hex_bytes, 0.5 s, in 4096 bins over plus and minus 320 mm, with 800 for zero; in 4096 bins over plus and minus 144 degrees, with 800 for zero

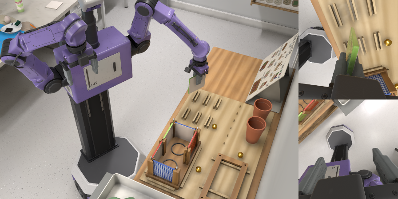R -258 854 960, 0 100 0, -81 0 -58, 94. L 231 1233 1331, 1 100 1, 56 0 -83, 11. Base. Camera 1454, -1 72 70, 100 1 0

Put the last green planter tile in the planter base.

8008008008008008000005F1ACA7B6803804A9DFF8800800800
